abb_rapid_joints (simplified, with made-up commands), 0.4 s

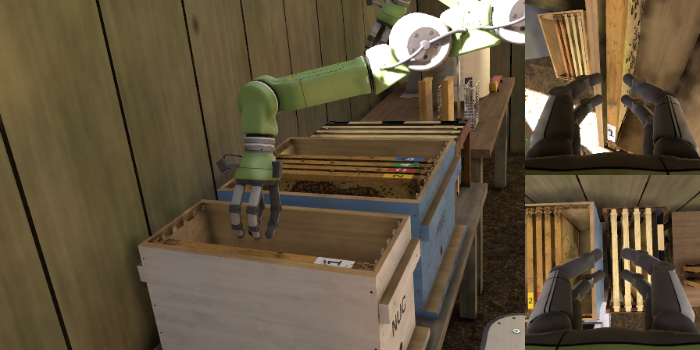R joints 13 -30 87 67 46 -117 119, 547 -275 1045, 50 0 -87, -1 -100 0, 25, tips 18 -21 147, 18 21 147, -18 21 147, -18 -21 147. L joints 23 21 48 14 5 -89 97, 569 502 836, 0 38 -93, 0 -93 -38, 28, tips 19 22 147, 18 -22 147, -18 -22 147, -18 22 147. Torso joints 739. Base. Camera 73 1298 1276, 47 -82 -33, -88 -46 -13
T_ROB_R: MoveAbsJ [12.8,-29.9,87.4,67.4,45.6,-117.3,119.1], v10, fine, tool0;
T_ROB_R: g_MoveTo 25.3;
T_ROB_R: Set_thumb [18.4,-20.6,146.8];
T_ROB_R: Set_index [18.4,20.7,146.7];
T_ROB_R: Set_middle [-18.4,20.7,146.7];
T_ROB_R: Set_ring [-18.4,-20.7,146.7];
T_ROB_L: MoveAbsJ [23.3,21.4,47.5,14.3,5.5,-89.3,96.8], v10, fine, tool0;
T_ROB_L: g_MoveTo 27.8;
T_ROB_L: Set_thumb [18.7,21.9,146.8];
T_ROB_L: Set_index [18.4,-21.9,147.0];
T_ROB_L: Set_middle [-18.4,-22.0,146.8];
T_ROB_L: Set_ring [-18.4,22.0,147.2];
Set_torso [738.9];
Set_base [0.0,0.0,0.0];

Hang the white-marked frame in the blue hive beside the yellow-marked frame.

T_ROB_R: MoveAbsJ [12.8,-29.9,87.4,67.3,45.6,-117.3,119.1], v10, fine, tool0;
T_ROB_R: g_MoveTo 25.1;
T_ROB_R: Set_index [18.4,20.5,147.2];
T_ROB_R: Set_middle [-18.4,20.5,147.2];
T_ROB_R: Set_ring [-18.4,-20.5,147.2];
T_ROB_L: MoveAbsJ [23.3,22.1,46.6,14.2,5.2,-88.7,96.8], v10, fine, tool0;
T_ROB_L: g_MoveTo 28.1;
T_ROB_L: Set_thumb [18.7,22.2,146.6];
T_ROB_L: Set_index [18.4,-21.8,146.7];
T_ROB_L: Set_middle [-18.4,-22.0,146.5];
T_ROB_L: Set_ring [-18.4,21.9,147.0];
Set_base [0.0,0.1,0.0];
